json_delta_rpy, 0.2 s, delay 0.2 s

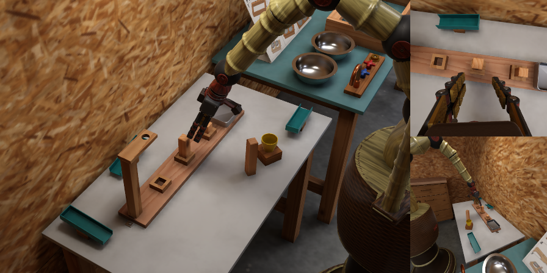R 636 286 159, 31 16 -94, 46 -89 0, 58. Base. Camera -412 1194 1415, 55 -49 -68, -67 -74 0

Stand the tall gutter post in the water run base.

{"arm": {"position": {"x": -30.5, "y": -25.1, "z": 8.6}, "rotation": {"roll": 0.0, "pitch": -0.3, "yaw": 7.9}}}
